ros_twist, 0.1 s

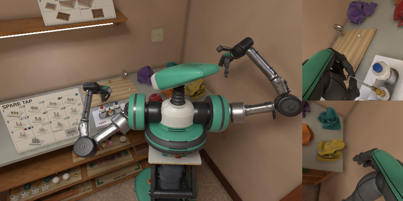R 301 -282 387, 0 0 -100, 100 0 0, 96, tips 15 -12 123, 21 106 124, 4 106 125, -13 107 122, -28 104 102. L 282 432 161, 9 -1 -100, -97 22 -9, 0, tips 17 -37 106, 19 -54 108, 6 -43 69, -9 -41 61, -21 -40 55. Base. Camera -600 114 920, 75 2 -66, 3 -100 0

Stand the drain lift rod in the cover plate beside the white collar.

right_twist: {linear: {x: 0.000, y: 0.000, z: 0.000}, angular: {x: 0.00, y: 0.00, z: 0.00}}
right_gripper: {position: 0.096}
right_thumb: {thumb_x: 0.000, thumb_y: 0.000, thumb_z: 0.000}
right_index: {index_x: 0.000, index_y: 0.000, index_z: 0.000}
right_middle: {middle_x: 0.000, middle_y: 0.000, middle_z: 0.000}
right_ring: {ring_x: 0.000, ring_y: 0.000, ring_z: 0.000}
right_little: {little_x: 0.000, little_y: 0.000, little_z: 0.000}
left_twist: {linear: {x: 0.014, y: -0.002, z: -0.010}, angular: {x: 0.00, y: 0.00, z: 0.00}}
left_gripper: {position: 0.001}
left_thumb: {thumb_x: 0.000, thumb_y: 0.000, thumb_z: 0.000}
left_index: {index_x: 0.000, index_y: 0.000, index_z: 0.000}
left_middle: {middle_x: 0.000, middle_y: 0.000, middle_z: 0.000}
left_ring: {ring_x: 0.000, ring_y: 0.000, ring_z: 0.000}
left_little: {little_x: 0.000, little_y: 0.000, little_z: 0.000}
cmd_vel: {linear: {x: 0.000, y: 0.000}, angular: {z: 0.00}}
